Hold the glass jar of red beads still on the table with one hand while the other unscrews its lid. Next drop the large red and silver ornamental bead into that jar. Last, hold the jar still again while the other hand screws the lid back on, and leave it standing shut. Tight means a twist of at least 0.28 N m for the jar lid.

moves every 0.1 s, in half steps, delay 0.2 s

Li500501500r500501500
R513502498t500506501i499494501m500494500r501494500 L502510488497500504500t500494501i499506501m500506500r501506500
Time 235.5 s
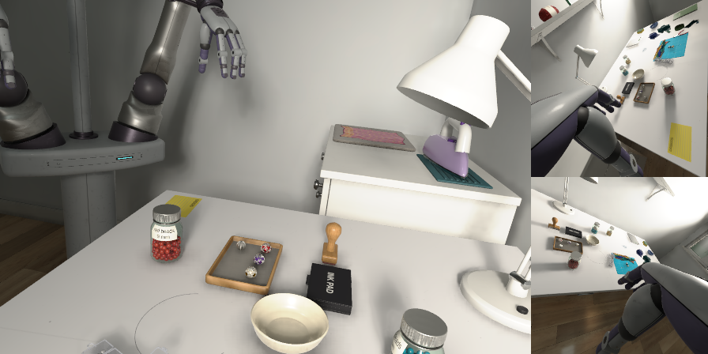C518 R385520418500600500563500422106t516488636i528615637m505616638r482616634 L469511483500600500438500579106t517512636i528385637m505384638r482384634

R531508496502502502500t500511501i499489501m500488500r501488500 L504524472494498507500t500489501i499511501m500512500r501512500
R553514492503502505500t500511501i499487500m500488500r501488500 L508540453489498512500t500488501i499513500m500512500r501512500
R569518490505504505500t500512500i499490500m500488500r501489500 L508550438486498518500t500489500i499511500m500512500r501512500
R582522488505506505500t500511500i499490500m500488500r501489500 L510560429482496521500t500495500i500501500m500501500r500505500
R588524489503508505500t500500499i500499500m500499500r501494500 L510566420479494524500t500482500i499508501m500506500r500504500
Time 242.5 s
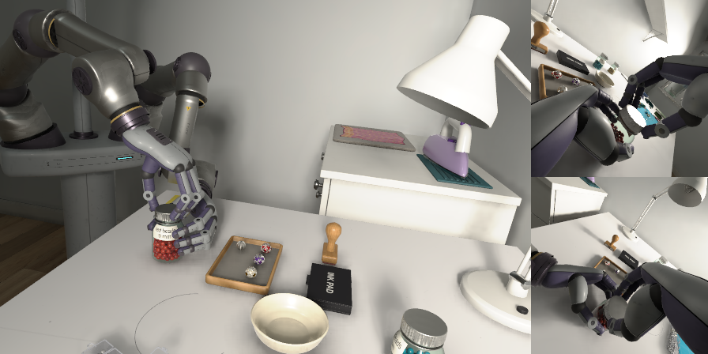C518 R463570407499600499600501492041t515523636i525579638m505581638r486575634 L462580405446520418416499554048t517480637i525417638m506415638r485413634

hold
Rt503528493i499485497m500490497
Rt503526493i499486497m500491497
R500500500500500500500
hold
hold
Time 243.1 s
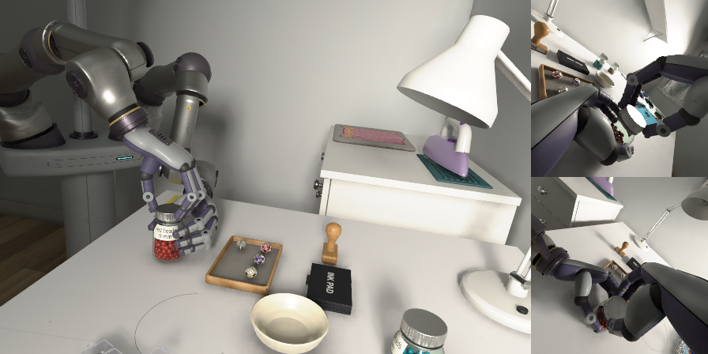C518 R463570407499600499600501498041t516523636i525579638m506581638r486575634 L461581405446520418416499555048t516480637i525417638m505415638r485413634

hold
R504498503t502520496i499490498m500493498
R505498505502502498500t501507499i500496499m500498499
R505498505503504496500t500499500i500501500m500501500r500501500
R504500503502506498500t500499500i500502500m500502500r500502500
R500500500502514500500t500499500i500503500m500502500r500503500
R498502500500526500500i500503500m500503500r500503500
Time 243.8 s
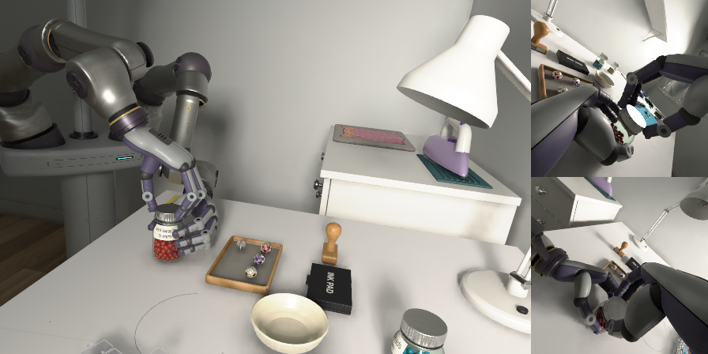C518 R463570407500600500600500496045t515519637i525580638m506582638r486576634 L461580405446520418416499555048t516480637i525417638m505415638r485413634

R498502500500542500500t501498500i500504500m500504500r500504500
R500500500500554500500m500503500
R500500500500556500500
R500500500498554500500r500505500
R502500500498552500500m500499500r499506500
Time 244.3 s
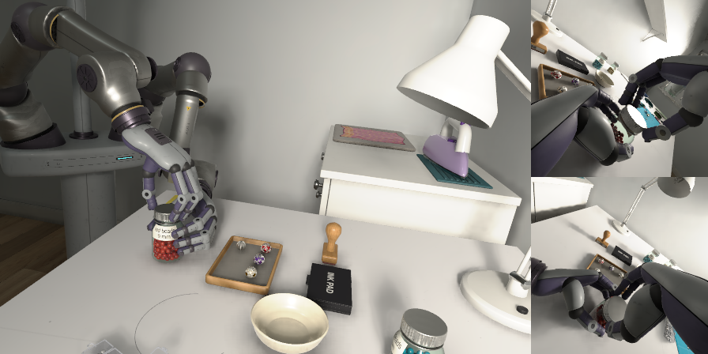C518 R462570406499600501589501454052t516517637i526585638m505586638r486581634 L461581405446520418416499555048t516481637i525417638m505416638r485413634

R504498501498550500500t501500500
R502500498498556500500t501501500r500502500
R502500498500572500500
R502500498500586500500
R502498498498586500500
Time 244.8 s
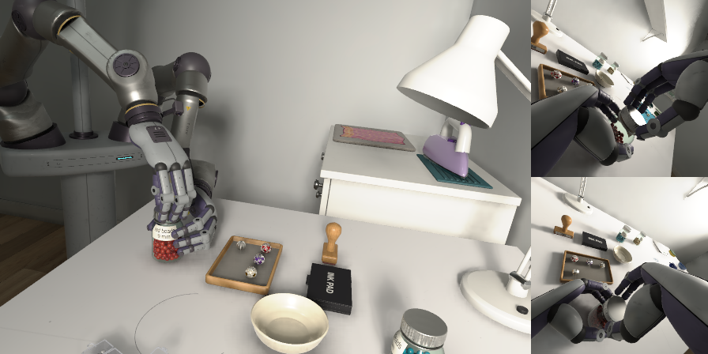C518 R463570407499600501549501413051t516518637i526585638m506585638r485586634 L461581405446520418416499555048t516481637i525417638m506416638r485413634

R500500498498580500500
R500500500498570500500t500501500m500499500r500497500
R500502502500550502500t500507499i500496499m500497499
R499502504502530502500t500504500i500496500m500496500r500496500
R497504504502516500500t500504500i500496500m500495500r501494500
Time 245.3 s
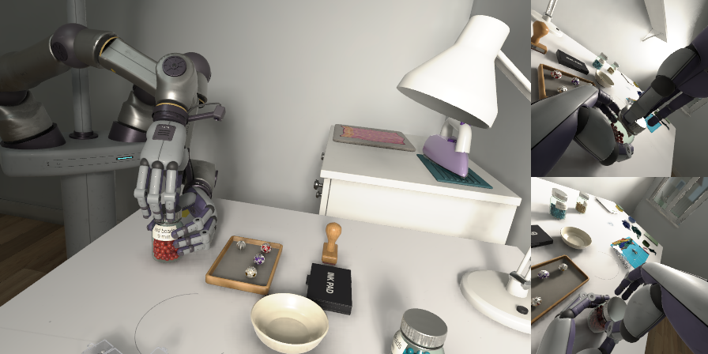C518 R463569406500600500493500400048t517519637i525584638m505584638r485584634 L461580405446520418416499555048t516481637i525417638m505416638r485413634

R498502502500506500500t500498501i500496501m500499500r501494500
Rt501510499i500495500m500497499r500497500 Lt501464490i499521495
R502502500500494502500t502524494i499488497m500493497
R502500500500482500500t503535489i499482495m500489497
R500500498500468500500t502530491i499483496m500489497
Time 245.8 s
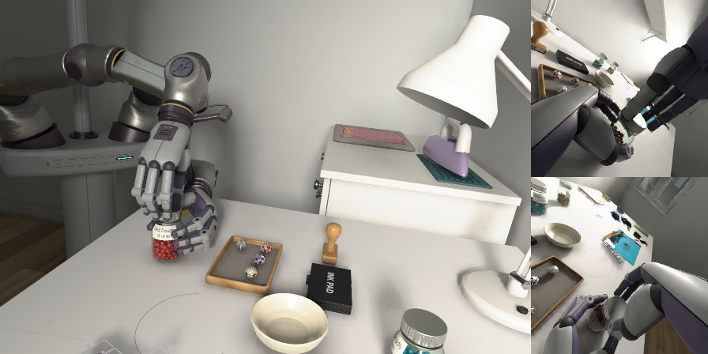C518 R463570407500600500488500401042t517523637i525581638m506583638r486578634 L461580405446520418416499555048t516481637i525417638m505416638r485413634

R498498498500450500500i499481496m500487497r500497500
R498500500500434500500t501527492i499482496
R498500500502426498500t501525493i499484496m500488497
R500500500502426498500t501523494i499487497m500490497
R500500498500426498500t501520495i499488497
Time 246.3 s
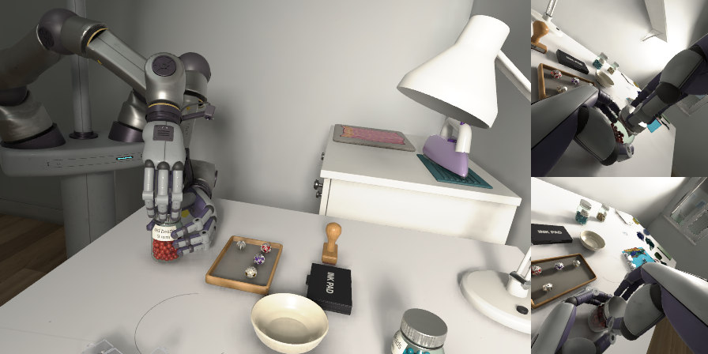C518 R463570407499600500542501409040t517524637i525580638m505582638r486575634 L461581404446520418416499555048t517481637i525417638m506416638r485414634

R498500500502430498500t500519496i499490498m500492498
R498500498502438500500t500518496
R500502498500446500500i499491498
R500502500500448498500
R500500500502450498500
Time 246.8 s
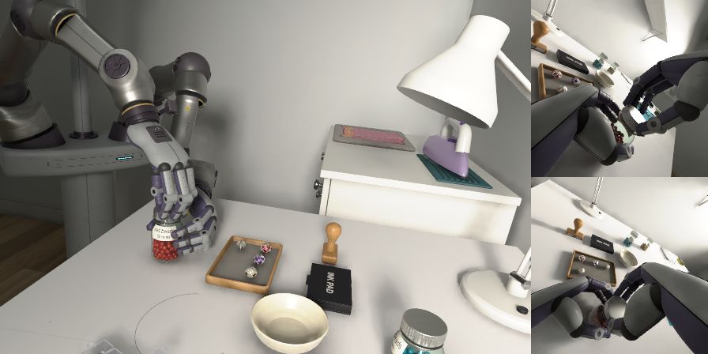C518 R463569407499600500585501447041t517523637i525579638m505582638r486575634 L461581404446520418416499555048t517481637i525417638m505416638r485414634

R500500500502444500500
R502500500502440500500t500520495i499490498
R502500500500448498500
R502500502500460498500t500514497i500493499m500495499
R502500502502478498500t500504500i500498500m500499500
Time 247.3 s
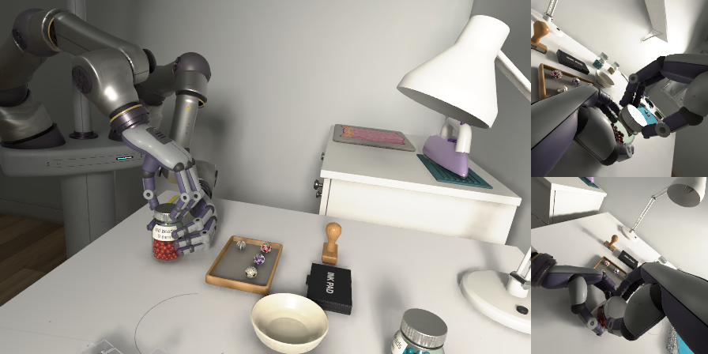C518 R463569407500600499600500492041t517523637i525579638m506582638r486575634 L461581405446520418416498554048t517481637i525417638m506416638r485414634

R502500500502494500500t500499500i500501500m500501500r500501500
R500502500502502500500i500502500m500502500r500502500
R500500500500506500500t500499500i500503500m500503500r500503500
R500500498500516500500t500499500i500503500m500503500r500503500
R502500500500528500500t500498500i500503500m500503500r500503500
